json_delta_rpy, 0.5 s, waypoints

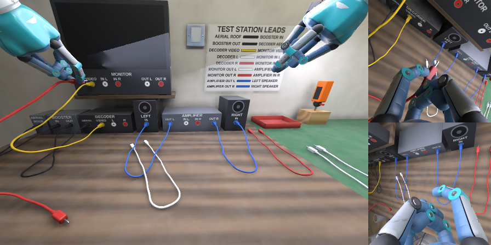R 492 -227 1083, 48 45 -76, -55 -52 -66, 0, tips 0 18 96, 15 0 123, 0 -16 68, -15 0 123. L 476 259 1058, 63 -10 -77, 76 -11 64, 0, tips 0 -17 96, 10 0 122, 0 16 69, -10 0 122. Base. Head 0 20. Camera 170 0 1060, 94 0 -34, 0 -100 0

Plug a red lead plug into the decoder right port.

{"right": {"position": {"x": 0.2, "y": 0.0, "z": -0.1}, "thumb": {"thumb_x": 0.0, "thumb_y": 6.1, "thumb_z": -11.1}, "index": {"index_x": -0.1, "index_y": 0.0, "index_z": 0.0}, "middle": {"middle_x": 0.0, "middle_y": -0.9, "middle_z": 9.1}, "ring": {"ring_x": 0.1, "ring_y": 0.0, "ring_z": 0.0}}, "left": {"position": {"x": 74.8, "y": -10.4, "z": -119.3}, "rotation": {"roll": 0.0, "pitch": -0.1, "yaw": 7.8}, "thumb": {"thumb_x": 0.0, "thumb_y": -6.1, "thumb_z": -10.9}, "index": {"index_x": -17.7, "index_y": 0.0, "index_z": -10.6}, "middle": {"middle_x": 0.0, "middle_y": 0.5, "middle_z": 9.7}, "ring": {"ring_x": 17.4, "ring_y": 0.0, "ring_z": -10.4}}, "base": {"forward": 0.1, "left": 0.0, "turn_left": 0.0}}
